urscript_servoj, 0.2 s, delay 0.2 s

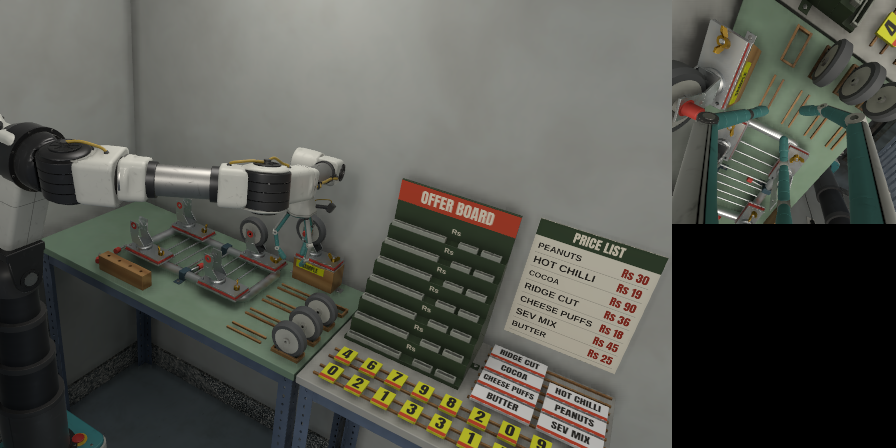R joints 95 62 -107 74 -84 78 11, 575 -429 155, 1 0 -100, -100 0 -1, 54, tips 0 -34 200, 29 17 199, -29 16 200. Torso joints 421. Base. Camera -636 -1120 981, 81 39 -45, 49 -86 13
servoj([1.6632, 1.0734, -1.8648, 1.2851, -1.4731, 1.3607, 0.1939])
rq_move(176)
set_thumb([0.000, -0.034, 0.200])
set_index([0.029, 0.017, 0.199])
set_middle([-0.029, 0.016, 0.200])
set_torso([0.421])
set_base([0.000, 0.000, 0.0000])

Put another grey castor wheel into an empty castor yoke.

servoj([1.5950, 1.2256, -1.8526, 1.1904, -1.4710, 1.3251, -0.0498])
set_middle([-0.029, 0.017, 0.200])
set_base([0.000, 0.000, -0.0002])
